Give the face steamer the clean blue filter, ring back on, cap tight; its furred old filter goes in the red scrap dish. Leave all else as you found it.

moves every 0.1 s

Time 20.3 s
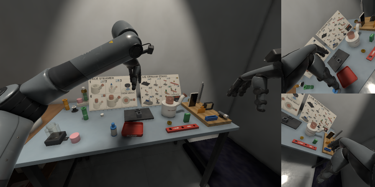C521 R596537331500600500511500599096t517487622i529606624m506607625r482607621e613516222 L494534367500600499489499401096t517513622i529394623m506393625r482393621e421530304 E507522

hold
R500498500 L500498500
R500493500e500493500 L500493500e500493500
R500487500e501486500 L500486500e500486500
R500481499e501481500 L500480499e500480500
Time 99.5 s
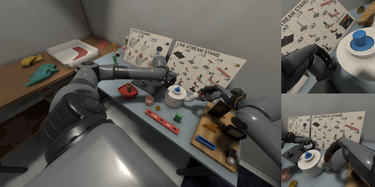C549 R581597331441573534549499587026t517523623i525565625m506566625r486561621e615579205 L550620376501600501415501447040t517483623i526425625m506426624r487460561e441568340 E542550

L499447498500496500500
L500445497500496500500r500499497
L501448493499496500500
L504462478500496500500
L508480462500496501500
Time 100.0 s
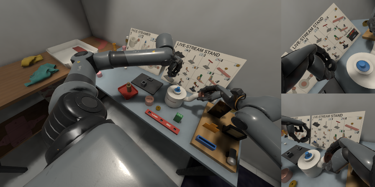C549 R581597331441573534549499587026t517523623i525565625m506566625r486561621e615578205 L550595373501600501419501441040t517483623i526425625m506426624r487459557e442559342 E542550

L510496454500496501500r500498499
L511506455500497500500
L508511464499497500500
L505512474499498500500
L503508486
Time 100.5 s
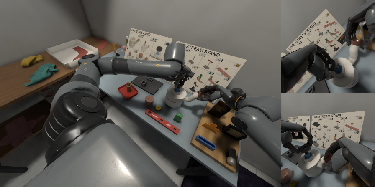C549 R581597331441573534549499587026t517523623i525565625m506566625r486561621e615579205 L555596350501600500424501436040t517483623i526425625m506426624r486457556e447563343 E542550

L501502496500500500500
hold
hold
L499502499
L499504498
L499505499
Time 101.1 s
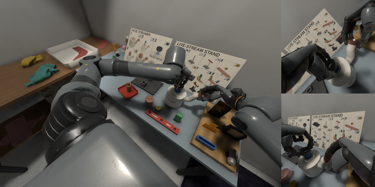C549 R581597331441573534549499587026t517523623i525565625m506566625r486561621e615579205 L556597349500600500424501435040t517483623i526425625m506426624r486457556e447564342 E542550

L500506499
L500507500
L500506500e500499500
L499503500
hold
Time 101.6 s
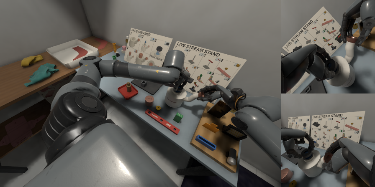C549 R581597331441573534549499587026t517523623i525565625m506566625r486561621e615578205 L556601349500600500424501436040t517483623i526425625m506426624r486457556e446565342 E542550

hold
L500500499500500501500
hold
hold
L500504500
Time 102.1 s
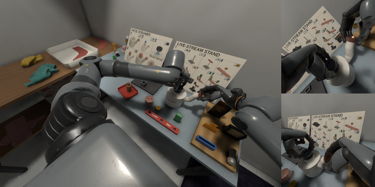C549 R581597331441573534549499587026t517523623i525565625m506566625r486561621e615578205 L555601349500600500424500436040t517483623i526425625m506426624r486457556e447565342 E542550

L499509500
L499510500
L500508500
L500505500
hold
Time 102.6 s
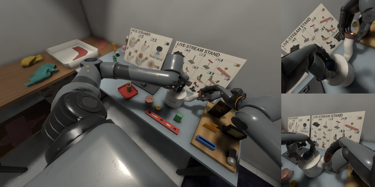C549 R581597331441573534549499587026t517523623i525565625m506566625r486561621e615578205 L556605349500600500424500436040t517483623i526425625m506426624r486457556e446567342 E542550

hold
Lt500493499i500504499m500503499
Lt500501500i500501500m500501500
Li500499500m500499500
Lt500501500i500498500m500498500
Lt500501500i500497500m500497500
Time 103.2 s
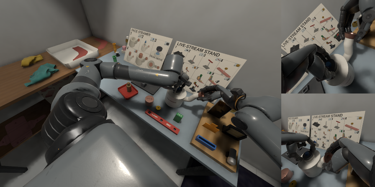C549 R581597331441573534549499587026t517523623i525565625m506566625r486561621e615578205 L555605349500600500424500436044t516485623i526423625m506425624r486457556e446566342 E542550

Lt500503500i500497500m500497500
Lt500508500i501492500m500491500r500502504
Lt500513500i501488500m500486500r500503506
Lt500516500i502484500m500483500r500502507
Lt500513500i501487500m500486500r500501506
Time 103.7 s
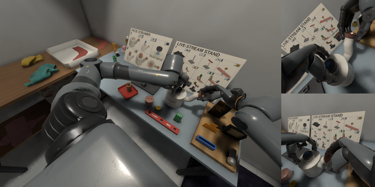C549 R581597331441573534549499587026t517523623i525565625m506566625r486561621e615578205 L555605349500600500424500435075t516499624i528407625m506408625r487460563e446567342 E542550

Lr500500504
Lr500500503
Li500499500
hold
L500493500
L500482500
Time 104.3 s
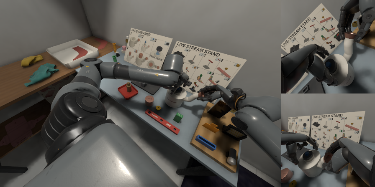C549 R581597331441573534549499587026t517523623i525565625m506566625r486561621e615578205 L555604349500600500424500436086t516505624i528402625m506402625r487460566e446566342 E542550

L494473499500503500500
L482468498500507500500
L469474498500511500500
L457490497500514500500
L452506497499515500500e442451470
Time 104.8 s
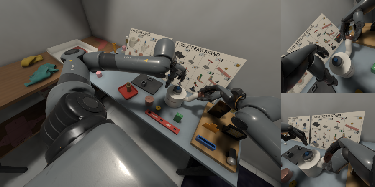C549 R581597331441573534549499587026t517523623i525565625m506566625r486561621e615578205 L543592348500600501415500448086t516505624i528402625m506402625r487460566e431553338 E542550

L452516497499516500500
L456523496500516500500
L460529496500515500500
L466535498500514500500
L472539499500514500500
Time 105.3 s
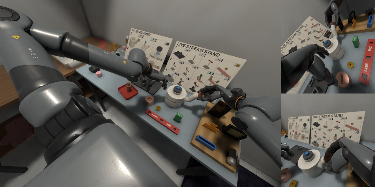C549 R580597331441573534549499587026t517523623i525565625m506566625r486561621e615579205 L521605346500600501403501475086t516505624i528402625m506402625r487460566e418521320 E542550

L480539500499513501500
L489532500499510501500
L495521499500506500500
L499509499
hold
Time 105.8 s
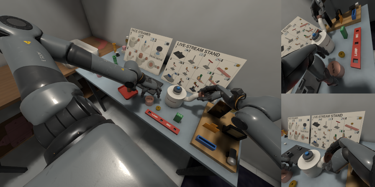C549 R581597331441573534549500587026t517523623i525565625m506566625r486561621e615578205 L515620346500600500400500490086t516505624i528402625m506402625r487460566e417527322 E542550

hold
L499499500
hold
L500499500500501500500
hold
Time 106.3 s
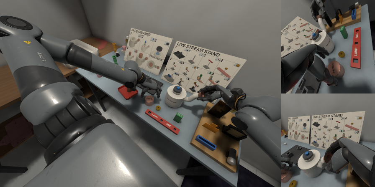C549 R581597331441573534549499587026t517523623i525565625m506566625r486561621e615578205 L515619346500600500400500491086t516505624i528402625m506402625r487460566e417527322 E542550

hold
hold
L498508499t501495500i500504500m500505500
L497515499500499501500
L498518499i500504500m500505500
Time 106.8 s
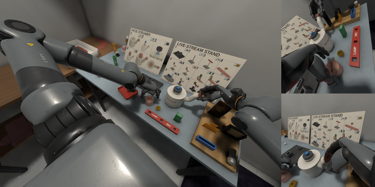C549 R581597331441573534549499587026t517523623i525565625m506566625r486561621e615578205 L514623346500600500400500490079t517501624i528405625m506406625r487460566e416530323 E542550

L499518500t500499500i500501500m500501500
L499517500t500496500i500502500m500502500
L499514500t500498500
L500508499t500497500i500501500e498512501
Lt500492500i500504500m500505499r500500498e499508500
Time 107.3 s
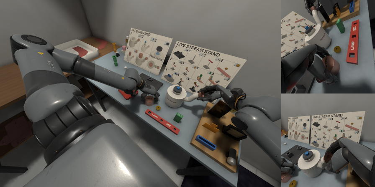C549 R581597331441573534549499587026t517523623i525565625m506566625r486561621e615578205 L514631346499600500400499490072t517497624i528408625m506409625r487460566e415539324 E542550

L500500500t499500500i500501500m500501500r500500501
Lt500502500m500499500r500500501
Lt500499500i500502500m500503501r500500501
Lt500496500i500504500m500505500
Lt500496500
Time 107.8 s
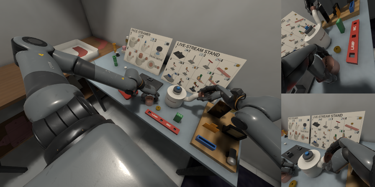C549 R581597331441573534549499587026t517523623i525565625m506566625r486561621e615578205 L514631346499600500400499490065t517494624i527411625m506413625r487460567e415540324 E542550

Lt500496500i500504500m500505500
Lt500496500i500504500m500505500
Li500504500m500505500
Lt500496500i500504500m500505500
Lt500501500i500505500m500501500
